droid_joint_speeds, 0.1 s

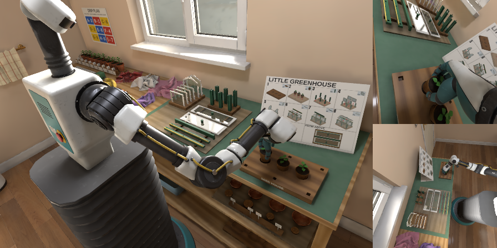R joints 21 42 79 69 -78 -51, 490 -437 835, -1 1 -100, 73 68 0, 43, tips 15 16 124, 21 73 126, 4 75 126, -12 68 122, -28 70 109. Torso joints 354. Base. Camera -242 -730 1555, 58 58 -58, 64 -76 -13

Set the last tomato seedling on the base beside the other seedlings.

[0.00, -0.04, -0.08, -0.02, 0.04, -0.07, 0.71, 0.000, 0.000, 0.000, 0.000, 0.000, 0.000, 0.000, 0.000, 0.000, 0.000, 0.000, 0.000, 0.000, 0.000, 0.000, 0.000, 0.000, 0.000, 0.00]
